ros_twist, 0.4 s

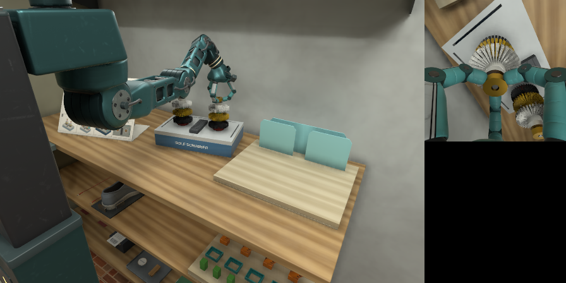R 692 107 1006, -1 0 -100, -65 76 1, 28, tips 0 -22 135, 19 11 134, -20 12 135. Base. Camera -215 -488 1366, 73 51 -45, 57 -82 0

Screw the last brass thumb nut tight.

twist: {linear: {x: 0.000, y: 0.000, z: 0.001}, angular: {x: -0.02, y: 0.00, z: -0.01}}
gripper: {position: 0.030}
thumb: {thumb_x: 0.000, thumb_y: -0.021, thumb_z: 0.010}
index: {index_x: 0.026, index_y: 0.014, index_z: 0.015}
middle: {middle_x: -0.028, middle_y: 0.019, middle_z: 0.017}
cmd_vel: {linear: {x: 0.000, y: 0.000}, angular: {z: 0.000}}
